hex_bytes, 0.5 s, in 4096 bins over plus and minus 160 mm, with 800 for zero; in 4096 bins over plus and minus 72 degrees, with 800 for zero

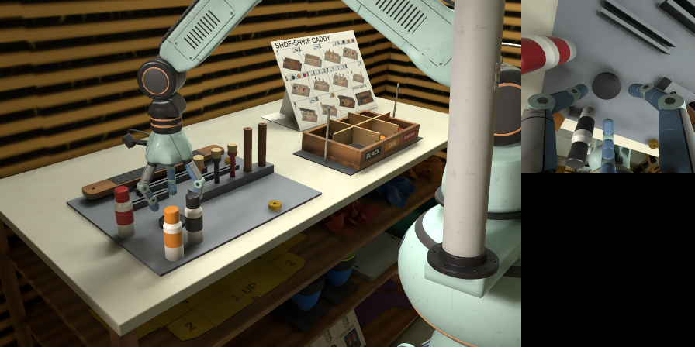R -171 461 856, 2 100 0, 75 -1 66, 68, tips 0 -42 146, 36 21 147, -36 21 147. Base. Camera 527, 1 43 91, 100 -2 0

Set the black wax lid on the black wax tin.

80C7D38FE8008007F584E800800800800800800800800800800800800
